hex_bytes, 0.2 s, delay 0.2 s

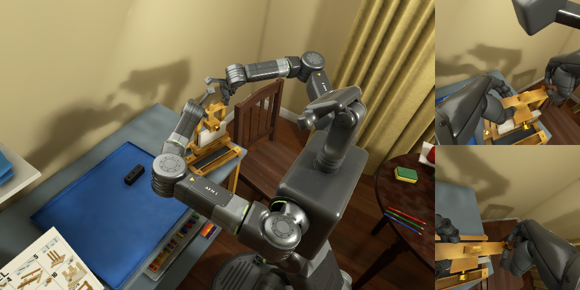R 89 834 1077, 4 100 -2, -17 2 99, 10, tips 18 29 107, 18 64 108, 6 44 73, -10 41 63, -22 40 58. L 0 843 1001, 49 77 42, 64 1 -77, 20, tips 16 -29 124, 24 -64 125, 6 -64 125, -10 -43 56, -22 -42 51. Base. Camera 1137, 5 72 70, 100 -7 0

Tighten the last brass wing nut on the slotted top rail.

7FD7FC786800800800E5780080080080080080080080080080080181180B7FD80D800800800800800800F1A800800800800800800800800800800800800800800800800800800
